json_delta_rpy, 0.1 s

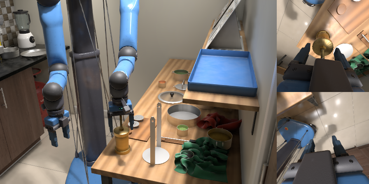R 400 -332 104, -1 0 -100, 47 -88 0, 59. L 491 -87 125, 0 0 -100, 36 93 0, 80. Base. Camera 1388 -537 740, -78 47 -41, 53 85 -2

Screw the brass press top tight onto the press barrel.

{"left": {"position": {"x": -0.6, "y": 0.3, "z": 0.2}, "grip": 1.00}}
